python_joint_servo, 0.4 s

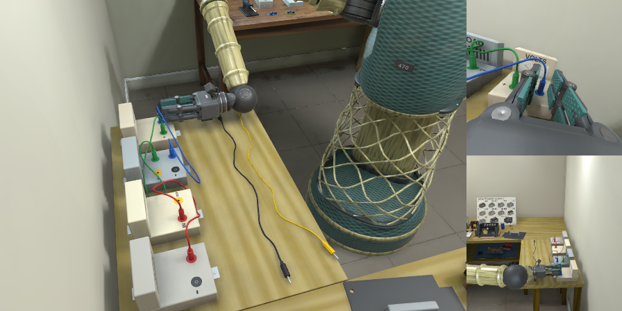R joints 116 60 36 121 -3 94 124, 769 -490 71, 79 -61 0, -61 -79 -1, 25. Torso joints 496. Base. Camera 1343 184 688, -59 -44 -68, -60 80 0
arm.servo_j([2.021, 1.044, 0.624, 2.108, -0.052, 1.633, 2.165])
arm.gripper.move(0.025)
torso.move(0.496)
base.move(0.000, 0.000, 0.000)

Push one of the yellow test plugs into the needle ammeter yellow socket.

arm.servo_j([2.043, 1.018, 0.719, 2.251, 0.116, 1.737, 2.155])
